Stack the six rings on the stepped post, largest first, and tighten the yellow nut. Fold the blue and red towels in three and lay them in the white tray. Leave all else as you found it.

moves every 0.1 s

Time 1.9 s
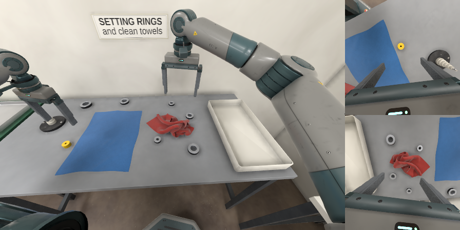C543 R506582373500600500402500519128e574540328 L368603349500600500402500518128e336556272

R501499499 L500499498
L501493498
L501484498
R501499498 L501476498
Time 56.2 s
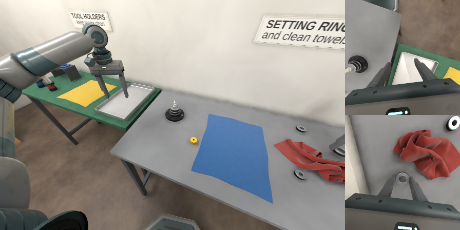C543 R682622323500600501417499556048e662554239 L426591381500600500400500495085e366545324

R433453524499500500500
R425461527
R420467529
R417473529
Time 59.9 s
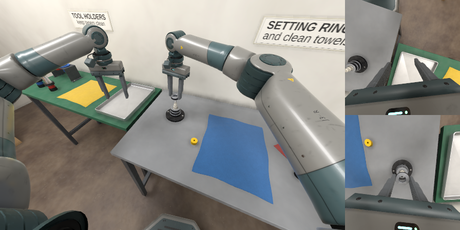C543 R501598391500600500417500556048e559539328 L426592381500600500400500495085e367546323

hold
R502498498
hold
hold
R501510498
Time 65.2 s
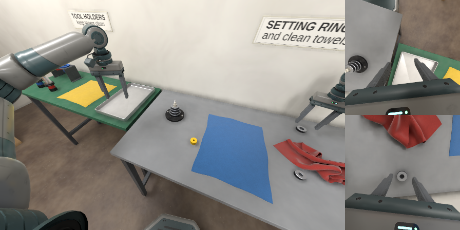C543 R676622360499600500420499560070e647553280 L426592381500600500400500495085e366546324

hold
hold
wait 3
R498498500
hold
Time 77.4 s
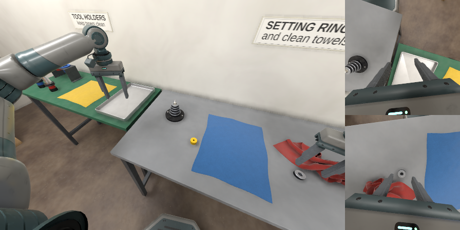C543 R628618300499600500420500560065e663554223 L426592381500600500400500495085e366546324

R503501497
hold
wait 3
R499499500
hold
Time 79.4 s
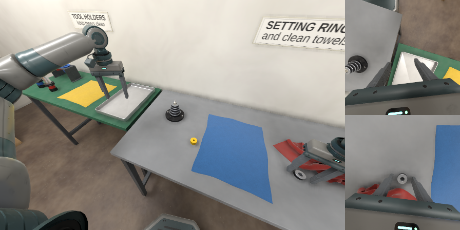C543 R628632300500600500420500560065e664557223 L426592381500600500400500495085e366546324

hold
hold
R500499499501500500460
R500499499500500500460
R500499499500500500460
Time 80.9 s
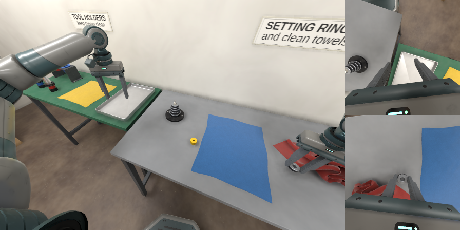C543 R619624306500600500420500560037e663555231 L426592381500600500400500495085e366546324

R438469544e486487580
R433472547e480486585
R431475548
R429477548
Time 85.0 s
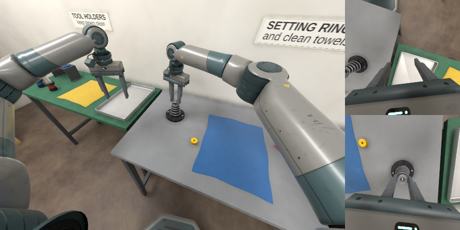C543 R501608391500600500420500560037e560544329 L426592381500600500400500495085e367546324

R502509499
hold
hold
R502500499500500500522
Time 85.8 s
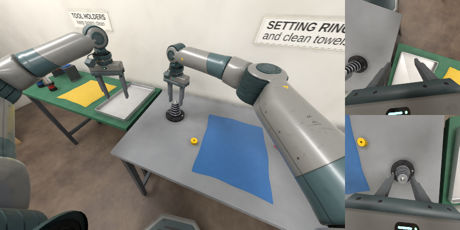C543 R502609391500600500420500560059e560545329 L426592381500600500400500495085e367546323

R503475497 L520491490501497500475
R513462494 L537493484500496500500
R527455488 L551498479500494500500
R546459480 L564505473500493500500
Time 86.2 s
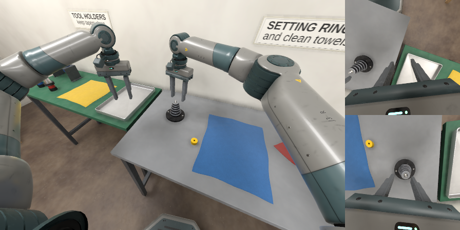C543 R506598390500600500420500560059e564539328 L438591376500600500401500490060e371545327

R562468474 L571511470500492500500e533500525
R573479469 L574516468500492500500e538501527
R578486467 L574519468499491500500e542503528
R579491466 L574521468499491500500e548504529
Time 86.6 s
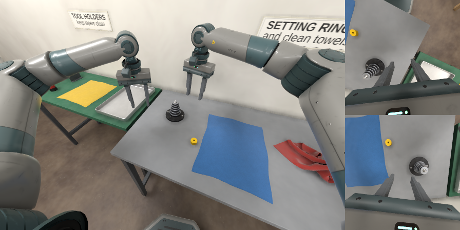C543 R525591382500600501420499560059e587534323 L458595368499600501402500482060e382545335

R580494465 L573523468499491499500
R580497465 L574524468500492499500
R581498465 L574525468500492499500
R580500465e565504459 L574526468500492499500
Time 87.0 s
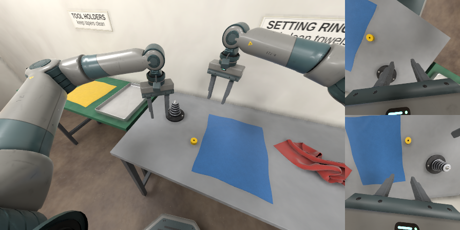C543 R553590370499600501420499560059e611535313 L484604357499600500404499471060e399547344

R580501465e562504455 L573527469500491499500
R580502465 L572529469500491499500
R579502466 L570529470500491499500
R575502468 L566530471500492499500
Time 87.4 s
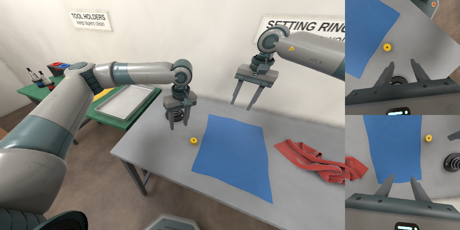C543 R575590361499600501420499560059e631536297 L504612349499600500407499463060e420551350

R569503470 L559529473500493499500
R556503475 L547526479500494499500
R542502481 L534522484500496499500
R525501488 L520514491
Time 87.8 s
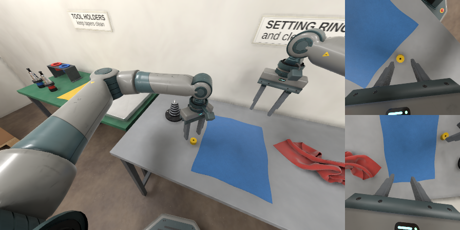C543 R596592353499600500420499560059e642539284 L521622341499600500410499456060e436557352

hold
R503499497
hold
hold
hold
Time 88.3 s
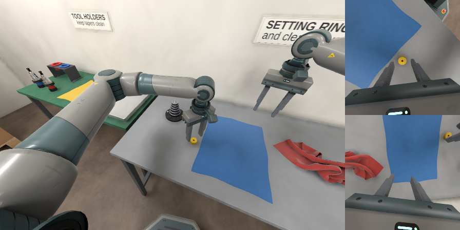C543 R598592352499600500420500560059e644540281 L523623341500600500410500456060e439558352

hold
R498499499
R497498500
hold
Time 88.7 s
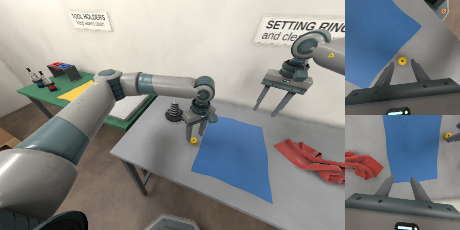C543 R598592352500600500420500560059e644540282 L523623341500600500410500456060e439558352

hold
hold
hold
L499508499e500502500
Re499498501 L499517499
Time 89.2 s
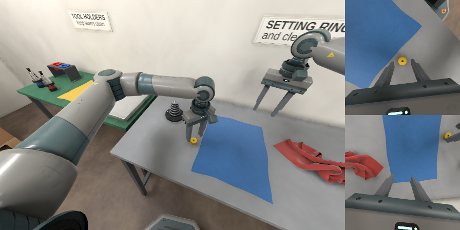C543 R598592352500600500420500560059e644540282 L523624341500600500410500456060e439558352

L499525499
R499499499 L499526499
L499519499501499500500
hold
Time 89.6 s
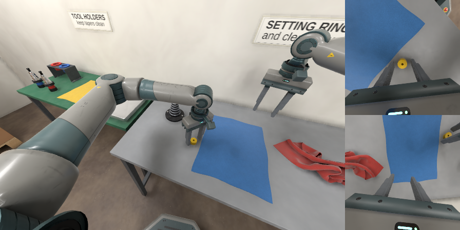C543 R598592352500600500420500560059e644539282 L523632341500600500411500455060e439562352

hold
L499500499500500500500
hold
L499499500500500500460
L500499500500500500460
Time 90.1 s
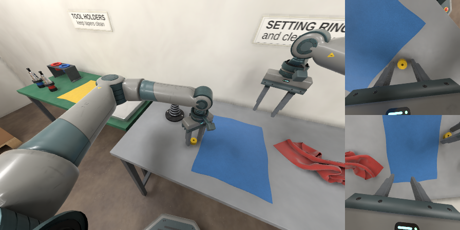C543 R598592352500600500420500560059e644539282 L523632341500600500411500455048e439563352

L500499499500500500460
L499499499500500500490
L499499499500500500490
L499499499500500500490
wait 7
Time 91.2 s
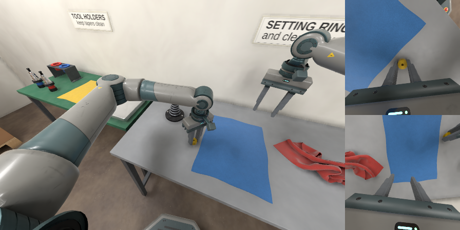C543 R598592352500600500420500560059e644539282 L523632341499600500411499455031e440563352

L497489503500499499500
L495479508500497499500
L490467520500493500500
L485459530500491500500
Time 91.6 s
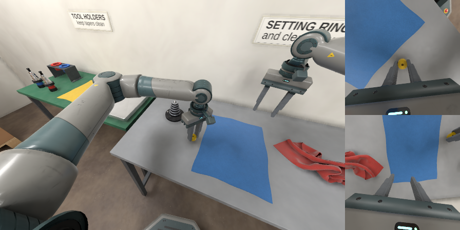C543 R598592352500600500420500560059e644539282 L522626344500600500413500451031e438560352

L479454542500488500500
L475452550500487500500
L473452555500486500500
L471454559501486500500
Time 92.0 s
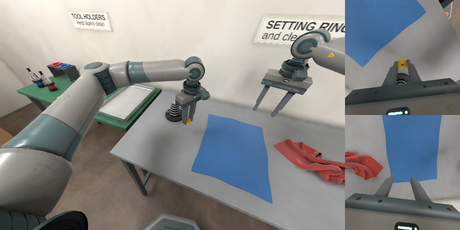C543 R598592352500600500420500560059e644539282 L515611360500600499420500439031e431552352

L470457561501486500500
L470461562501486500500
L470467560501487500500e494480498
L472475556501488500500
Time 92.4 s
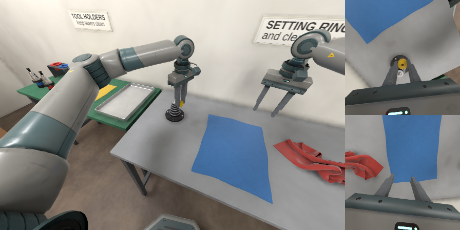C543 R598592352500600500420500560059e644539281 L506599380500600499430500428031e427545351

L477488546501490501500
L483500534501492501500
L489505520
hold
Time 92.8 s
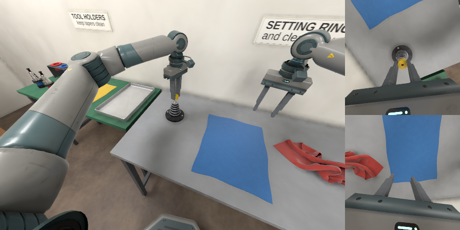C543 R598592352500600500420500560059e644539281 L501599391499600500437499423031e427543351

hold
hold
L499500499
hold
L500502499
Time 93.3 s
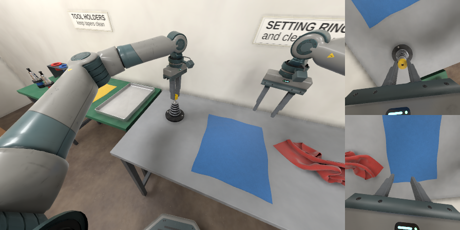C543 R598592352500600500420500560059e644539281 L500599391499600500437500422031e426543351

L499504499
L499507499
L499509499
L499510499
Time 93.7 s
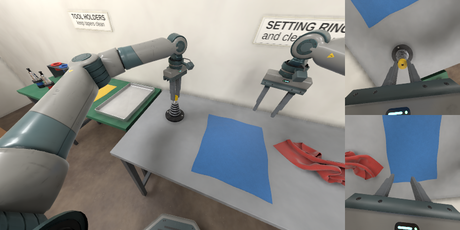C543 R598592352500600500420500560059e644539281 L500601391499600500437500422031e426545351

L499510499
L499510499
L499510499
L499508499500500499500
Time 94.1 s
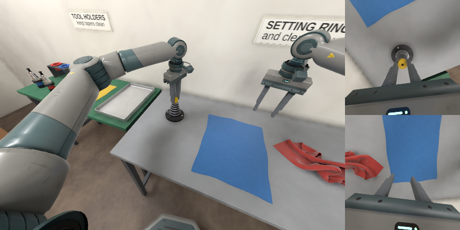C543 R598592352500600500420500560059e644539281 L500605391499600500437500422031e426547351

hold
L499503499
hold
hold
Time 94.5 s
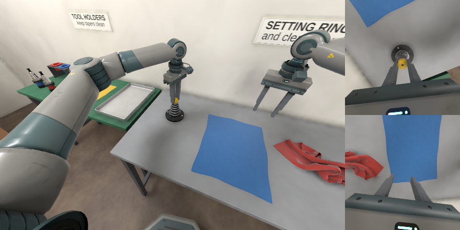C543 R598592352500600500420500560059e644539282 L500605392500600500437500422031e426547351

L499503499500523500500
L499503499500546500500e501502500
L499503499500565500500
L499503499500572500500
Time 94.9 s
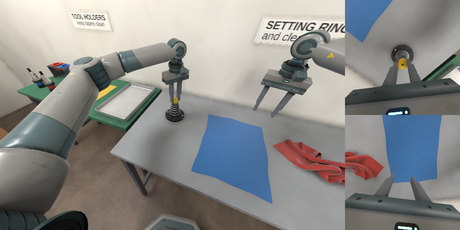C543 R598592352500600500420500560059e644539282 L500605392500600500409500460031e426547351

L499503500500574500500
L499503500500575500500e503503501
L499503500500576500500
L499503500500576500500
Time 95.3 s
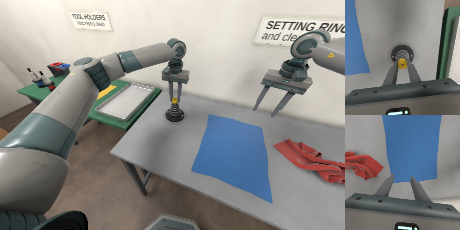C543 R598592352500600500420500560059e644539282 L500605392500600500408500540031e426548351

L499503500500576501500
L499503499500576501500e504503501
L500503499500576501500
L500503499500576501500
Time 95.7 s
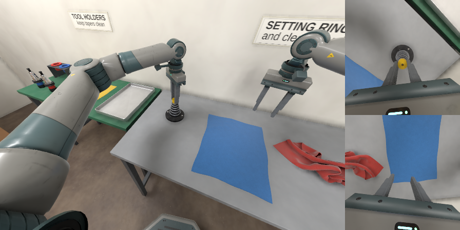C543 R598592352500600500420500560059e644539282 L500605392500600500458500591031e426548351

L500503499500576501500e503500500
L500502499500576500500
L500502499500576500500
L500502499500576500500
